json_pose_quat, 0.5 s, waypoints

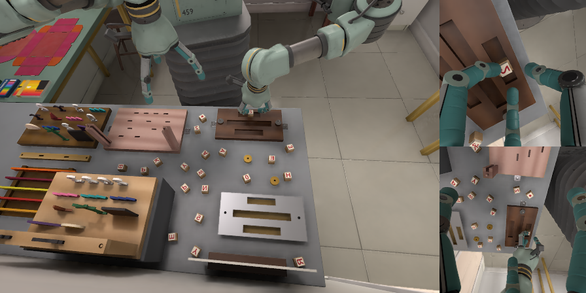R 380 -120 279, 0 0 -100, -77 64 0, 142, tips 0 -82 147, 71 41 147, -71 41 147. L 348 123 58, -26 6 -96, -95 13 27, 37, tips 0 27 147, 23 -13 146, -23 -13 147. Base. Camera 812 -42 640, -49 3 -87, 18 98 -7
{"right": {"position": [0.380, -0.120, 0.279], "rotation": [0.000, -0.422, 0.907, 0.002], "gripper": 0.142, "thumb": [0.000, -0.082, 0.147], "index": [0.071, 0.041, 0.147], "middle": [-0.071, 0.041, 0.147]}, "left": {"position": [0.348, 0.123, 0.058], "rotation": [0.081, 0.649, -0.748, -0.110], "gripper": 0.037, "thumb": [0.000, 0.027, 0.147], "index": [0.023, -0.013, 0.146], "middle": [-0.023, -0.013, 0.147]}, "base": [0.000, 0.000, 0.000]}

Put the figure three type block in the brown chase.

{"right": {"position": [0.380, -0.120, 0.280]}, "left": {"position": [0.396, 0.148, 0.063], "rotation": [-0.003, 0.921, -0.385, -0.054], "gripper": 0.038, "middle": [-0.024, -0.014, 0.146]}}
